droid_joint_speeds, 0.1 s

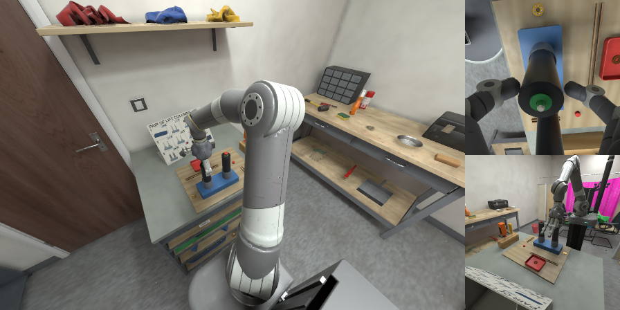R joints 53 24 48 109 -39 67 -1, 542 -109 1051, 0 0 -100, 98 -21 0, 56, tips 0 -40 164, 30 123 158, 0 39 166, -30 124 157. Torso joints 782. Camera 7 107 1657, 59 -44 -68, -60 -80 0

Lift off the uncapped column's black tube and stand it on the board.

[0.00, 0.00, 0.00, 0.00, 0.00, 0.00, 0.00, 0.64, 0.000, 0.011, -0.016, 0.000, 0.000, 0.000, 0.000, -0.021, -0.030, 0.000, 0.000, 0.000, 0.000]
